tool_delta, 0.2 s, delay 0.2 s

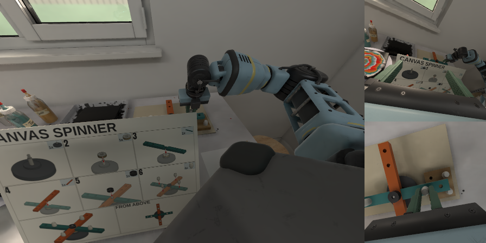R 39 335 434, -5 95 31, 99 0 16, 20. L -292 79 42, 13 39 91, 98 -21 -4, 110. Base. Head -43 43. Camera 430, 0 68 74, 100 0 0

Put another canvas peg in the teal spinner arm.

R499500502500499500499 B500500500
